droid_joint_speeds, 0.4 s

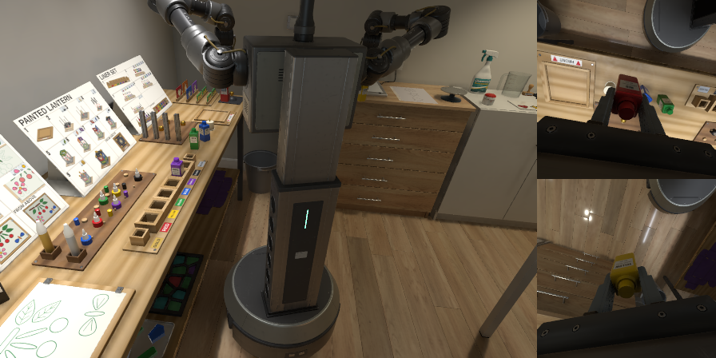R joints 136 62 -131 120 -81 18 -51, 417 -442 225, 0 0 -100, -23 97 0, 35. L joints 122 30 -114 121 -69 20 68, 457 207 225, 0 0 -100, -94 35 0, 35. Torso joints 729. Base. Camera -984 346 668, 82 -21 -54, -21 -98 5

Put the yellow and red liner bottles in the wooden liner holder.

[-0.01, -0.01, 0.00, -0.01, 0.01, 0.00, 0.00, 0.78, 0.00, 0.00, 0.00, -0.01, 0.00, 0.00, -0.01, 0.79, 0.000, -0.177, -0.021, 0.606]
